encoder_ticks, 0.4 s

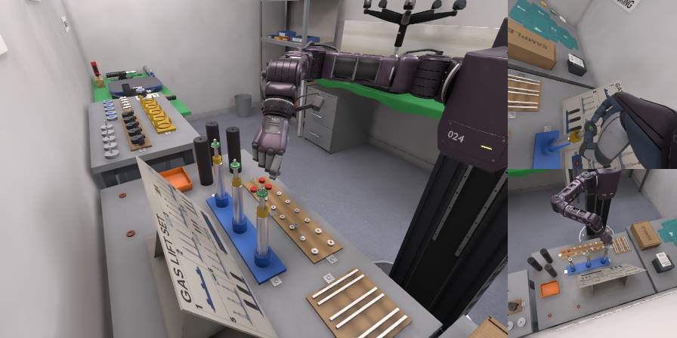R joints 95 52 -89 100 92 -56 -2, 543 -137 260, 6 -2 -100, 65 76 3, 10, tips 15 23 91, 15 54 92, 5 38 54, -9 35 49, -18 34 44. Torso joints 648. Base. Camera 775 243 561, -37 -76 -54, -89 45 -2
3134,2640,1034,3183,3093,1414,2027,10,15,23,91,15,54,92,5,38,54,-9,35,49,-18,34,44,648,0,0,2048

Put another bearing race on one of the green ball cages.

3142,2582,1029,3094,3067,1390,2134,0,15,26,89,16,49,90,5,38,54,-9,35,48,-18,34,44,648,0,0,2048
